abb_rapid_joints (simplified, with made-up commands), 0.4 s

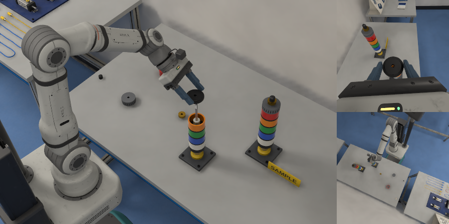R joints 0 0 124 -56 55 -73, 471 -150 1090, 20 -68 -71, -96 -29 0, 59. Torso joints 459. Base. Camera -240 -897 2194, 41 51 -75, 74 -67 -6
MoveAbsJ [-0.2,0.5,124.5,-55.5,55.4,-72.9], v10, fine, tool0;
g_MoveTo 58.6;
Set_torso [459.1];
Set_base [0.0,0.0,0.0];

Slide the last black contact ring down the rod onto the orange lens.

MoveAbsJ [1.1,0.6,125.1,-56.2,54.7,-72.8], v30, fine, tool0;
g_MoveTo 46.2;
Set_base [0.2,0.0,0.0];
